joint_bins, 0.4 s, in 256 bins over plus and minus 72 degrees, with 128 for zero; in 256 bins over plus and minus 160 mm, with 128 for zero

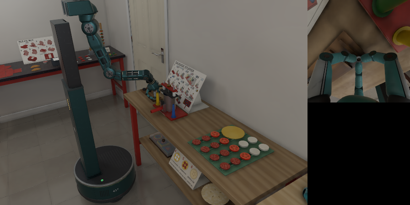R joints 27 9 79 30 -61 129, 461 -139 13, 0 0 -100, -96 -27 0, 14, tips 0 -15 136, 13 8 136, -13 8 137. Torso joints 782. Base. Camera -345 -1714 906, 40 79 -46, 88 -48 -5

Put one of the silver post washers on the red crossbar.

127 128 141 124 117 136 0 128 128 128 129 128 128 127 129 128 128 128 128 128
